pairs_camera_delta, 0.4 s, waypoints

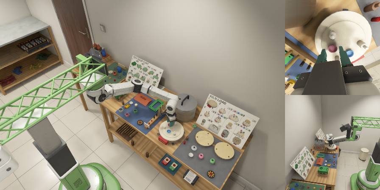R 236 241 1733, 4 71 71, 31 66 -68, 43. Base. Camera 2305, -4 -71 -71

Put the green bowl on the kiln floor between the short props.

position x=-2 y=-34 z=-34 rotation rx=+0.1 ry=+0.0 rz=+0.0 | base forward=+0 left=+0 turn_left=+0.0
